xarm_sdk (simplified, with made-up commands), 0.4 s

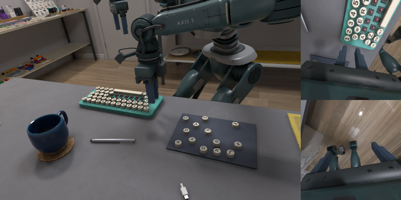R 382 -166 186, 0 0 -100, 0 -100 0, 110. L 444 289 63, 0 -1 -100, -71 -70 1, 23. Base. Camera 647 794 385, -30 -80 -52, -91 41 -10
right.set_servo_cartesian([382.2, -166.3, 186.3, -179.9, 0.0, -0.1])
right.set_gripper_position(850)
left.set_servo_cartesian([444.0, 288.8, 63.1, 179.6, -0.2, -45.5])
left.set_gripper_position(178)
base.move(0.0, 0.0, 0.0)

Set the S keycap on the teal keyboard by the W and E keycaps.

right.set_servo_cartesian([382.2, -166.3, 186.2, -180.0, 0.0, -0.1])
left.set_servo_cartesian([372.1, 370.9, 54.9, 179.6, 0.2, -42.3])
base.move(0.2, -0.1, 0.0)
